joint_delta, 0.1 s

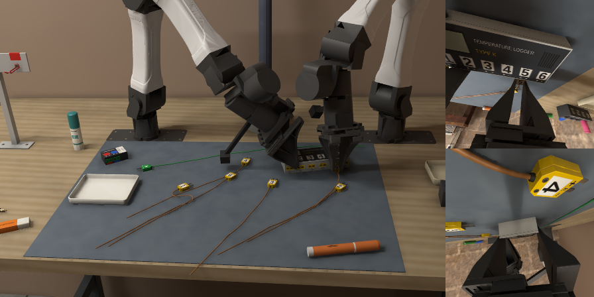R joints 57 9 128 3 57 -34, 212 67 22, -17 75 -64, -98 -22 0, 60. L joints 41 -12 138 41 108 50, 246 163 22, 37 8 -92, -20 98 0, 15. Camera 1244 88 585, -88 -14 -46, -13 99 -6

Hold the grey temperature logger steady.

R500500500500501501490 L505500501505499506490
